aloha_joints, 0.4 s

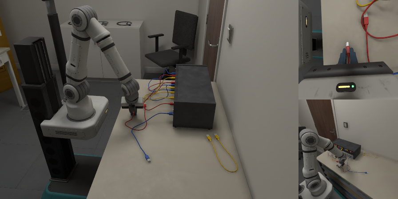R joints 15 12 138 31 43 -138, 373 -4 15, -5 37 -93, 99 13 0, 10. Torso joints 370. Base. Camera 629 -1067 745, -13 85 -51, 99 15 -1
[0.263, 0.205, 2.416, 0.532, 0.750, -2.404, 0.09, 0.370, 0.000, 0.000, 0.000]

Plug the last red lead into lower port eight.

[0.257, 0.180, 2.385, 0.481, 0.821, -2.299, 0.00, 0.370, 0.000, 0.000, 0.000]
